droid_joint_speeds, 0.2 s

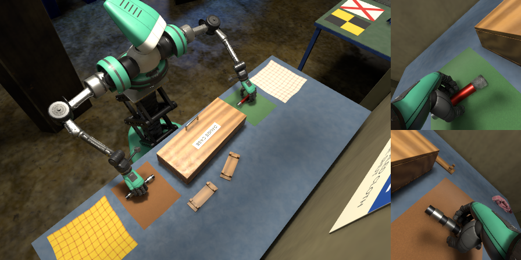R joints 41 90 -54 106 67 -35 27, 484 -432 835, 1 0 -100, 100 2 1, 42, tips 15 18 124, 21 75 126, 4 75 125, -13 74 122, -28 74 110. L joints 40 89 -52 106 66 -36 29, 487 432 837, 1 -1 -100, -100 -1 -1, 38, tips 15 -20 125, 21 -74 125, 4 -72 125, -13 -71 122, -27 -74 109. Torso joints 236. Base. Camera 1014 -601 2069, -39 41 -82, 71 70 2

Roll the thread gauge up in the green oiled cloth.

[0.00, 0.00, 0.00, 0.00, 0.00, 0.00, 0.00, 0.57, 0.002, 0.008, -0.001, -0.001, -0.005, -0.002, 0.001, -0.005, -0.001, 0.000, 0.000, 0.000, 0.000, 0.000, 0.000, 0.00, 0.00, 0.00, 0.00, 0.00, 0.00, 0.00, 0.61, 0.001, -0.016, -0.001, 0.000, 0.015, 0.002, 0.000, 0.000, 0.000, 0.000, 0.000, 0.000, 0.000, 0.000, 0.000, 0.000, 0.000, 0.000, 0.00]
